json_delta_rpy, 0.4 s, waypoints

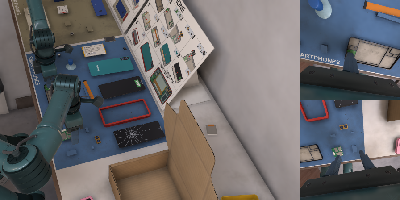R 335 -211 86, 0 -1 -100, 7 -100 1, 57. L 319 73 19, -1 0 -100, 2 -100 0, 0. Base. Camera 210 -1015 1151, 28 60 -75, 94 -35 8

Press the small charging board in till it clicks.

{"left": {"position": {"x": 0.1, "y": -0.1, "z": -9.5}}}
